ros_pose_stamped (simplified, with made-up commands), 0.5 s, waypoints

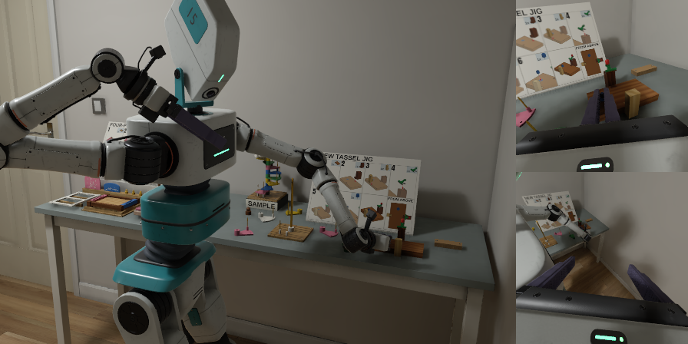R 216 -215 1269, 61 52 -60, 66 -75 3, 128. L 577 435 839, 30 91 -27, 95 -31 0, 10. Base. Camera 651 -1123 1435, -32 92 -24, 94 34 1
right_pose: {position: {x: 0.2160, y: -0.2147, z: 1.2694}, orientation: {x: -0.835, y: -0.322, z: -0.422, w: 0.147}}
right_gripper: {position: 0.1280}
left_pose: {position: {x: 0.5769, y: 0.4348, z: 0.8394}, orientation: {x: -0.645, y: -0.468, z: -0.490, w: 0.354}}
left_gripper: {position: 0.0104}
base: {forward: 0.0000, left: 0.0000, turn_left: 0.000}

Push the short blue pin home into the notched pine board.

right_pose: {position: {x: 0.2171, y: -0.2141, z: 1.2693}, orientation: {x: -0.835, y: -0.322, z: -0.421, w: 0.147}}
left_pose: {position: {x: 0.5769, y: 0.4350, z: 0.8280}, orientation: {x: -0.652, y: -0.472, z: -0.480, w: 0.349}}
left_gripper: {position: 0.0000}
base: {forward: 0.0003, left: 0.0000, turn_left: 0.000}
